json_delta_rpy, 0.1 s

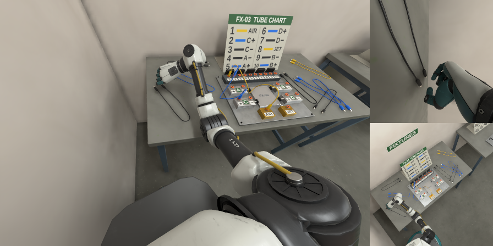R 680 -207 44, 67 20 -71, -28 96 0, 11, tips 18 29 107, 18 66 108, 6 43 74, -10 41 66, -21 39 60. Base. Head -27 48. Camera 143 -39 486, 46 -30 -84, -44 -89 8

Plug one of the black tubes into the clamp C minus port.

{"arm": {"position": {"x": 0.1, "y": -0.1, "z": -3.4}, "rotation": {"roll": 0.0, "pitch": 0.0, "yaw": 0.3}, "grip": 0.12}}
